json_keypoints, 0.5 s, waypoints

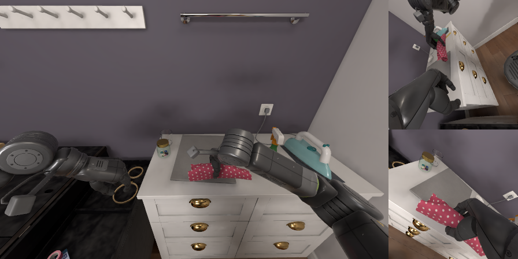R 470 -58 365, 0 0 -100, 100 9 0, 25, tips 18 32 125, 21 72 126, 4 71 125, -13 68 122, -28 75 109. L 368 251 383, 16 6 -99, -35 94 0, 13, tips 14 -27 124, 15 -66 125, 6 -43 74, -10 -40 66, -22 -39 59. Base. Camera 121 5 744, 87 4 -49, 4 -100 0
{"right": {"points": [470.1, -58.3, 484.7, 447.6, -60.4, 364.7, 492.6, -56.4, 364.7], "thumb": [18.2, 31.6, 125.2], "index": [20.9, 72.2, 125.5], "middle": [3.8, 71.3, 125.1], "ring": [-12.9, 68.2, 121.7], "little": [-27.7, 74.9, 109.4]}, "left": {"points": [348.4, 243.5, 501.7, 362.0, 266.1, 383.5, 373.4, 235.4, 383.5], "thumb": [14.4, -27.2, 124.2], "index": [15.2, -66.4, 125.1], "middle": [6.2, -43.3, 74.2], "ring": [-9.6, -40.2, 65.9], "little": [-21.6, -39.1, 59.5]}, "base": [0.0, 0.0, 0.000]}

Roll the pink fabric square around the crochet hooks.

{"right": {"points": [470.1, -58.5, 484.9, 448.1, -60.5, 365.0, 491.9, -56.6, 364.9], "thumb": [18.1, 33.0, 124.8], "index": [21.0, 71.7, 125.3], "middle": [3.8, 70.9, 125.8], "ring": [-12.9, 67.1, 121.7], "little": [-27.9, 76.4, 109.4]}, "left": {"points": [348.8, 243.8, 501.6, 362.4, 266.6, 383.4, 373.9, 235.5, 383.4], "thumb": [14.5, -27.1, 124.3], "index": [14.9, -66.8, 125.0], "middle": [6.1, -43.6, 73.8], "ring": [-9.5, -40.3, 64.2], "little": [-21.3, -39.2, 57.9]}, "base": [-17.2, -1.1, 0.003]}
